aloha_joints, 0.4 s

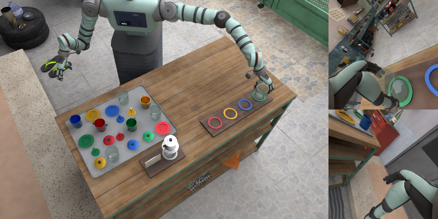R joints 14 22 21 137 64 -132 66, 425 -366 794, 0 0 -100, 94 -33 0, 81, tips 13 -10 103, 18 89 104, 3 90 105. L joints 59 98 -74 51 103 -52 64, 451 792 839, 0 0 -100, -36 -93 0, 64, tips 12 -1 104, 18 -78 106, 3 -77 106. Torso joints 147. Base. Camera 1421 345 1961, -57 -6 -82, -11 99 0
[1.036, 1.702, -1.287, 0.895, 1.791, -0.906, 1.119, 0.79, 0.012, -0.001, 0.104, 0.018, -0.078, 0.106, 0.003, -0.077, 0.106, 0.250, 0.385, 0.371, 2.386, 1.124, -2.305, 1.155, 1.00, 0.013, -0.010, 0.103, 0.018, 0.089, 0.104, 0.003, 0.090, 0.105, 0.147, 0.000, 0.000, 0.000]

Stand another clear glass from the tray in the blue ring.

[1.081, 1.809, -1.252, 1.070, 1.760, -0.988, 1.182, 1.00, 0.013, 0.010, 0.103, 0.018, -0.088, 0.105, 0.003, -0.090, 0.106, 0.249, 0.385, 0.372, 2.386, 1.124, -2.304, 1.154, 1.00, 0.013, -0.010, 0.103, 0.018, 0.089, 0.104, 0.003, 0.090, 0.105, 0.147, 0.000, 0.000, 0.000]
